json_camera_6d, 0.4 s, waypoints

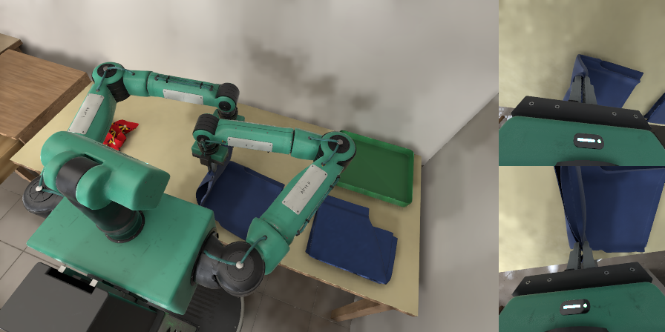R -133 7 976, -4 55 83, 94 30 -16, 5. L -79 -108 1055, -4 55 84, 94 30 -16, 4. Base. Camera 1006, 4 -55 -84
{"right": {"position": [-0.133, 0.007, 0.976], "rotation": [0.336, -0.778, 0.531, 0.941, 0.300, -0.156], "gripper": 0.005}, "left": {"position": [-0.079, -0.108, 1.055], "rotation": [0.342, -0.779, 0.526, 0.939, 0.305, -0.158], "gripper": 0.004}, "base": [0.000, 0.000, 0.000]}

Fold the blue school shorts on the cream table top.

{"right": {"position": [-0.132, 0.007, 0.975], "rotation": [0.336, -0.777, 0.532, 0.941, 0.301, -0.155], "gripper": 0.005}, "left": {"position": [-0.078, -0.108, 1.055], "rotation": [0.341, -0.780, 0.524, 0.939, 0.305, -0.157], "gripper": 0.005}, "base": [0.002, -0.099, 0.004]}
